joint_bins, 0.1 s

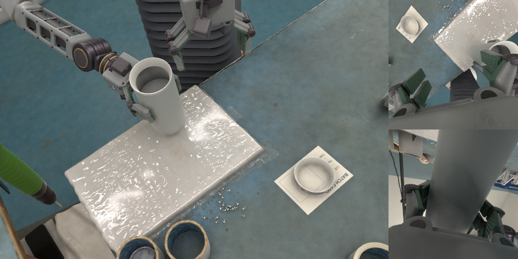R joints 55 49 -75 111 -143 1 -146, 596 29 143, 50 86 -8, -86 51 10, 89. L joints 110 38 -93 91 106 -99 -107, 587 152 278, 0 -1 -100, 34 -94 1, 112. Torso joints 242. Camera 1044 241 742, -52 -18 -84, -14 98 -12

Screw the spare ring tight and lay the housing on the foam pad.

120 123 140 134 119 153 143 180 129 132 128 129 128 127 125 255 128
